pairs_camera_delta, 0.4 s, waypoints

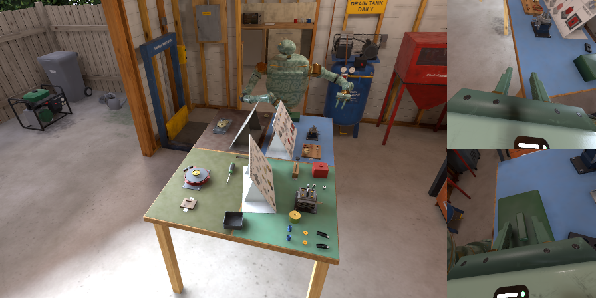R 571 -328 2365, 80 58 14, -25 55 -80, 43. L 984 -357 2262, -44 87 -21, -82 -29 50, 38. Base. Camera 1150, -5 -83 -56

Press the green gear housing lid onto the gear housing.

R: position x=+0 y=+3 z=+3 rotation rx=+0.0 ry=+0.0 rz=+0.1 | L: position x=+0 y=+0 z=+0 | base forward=+0 left=+0 turn_left=+0.0
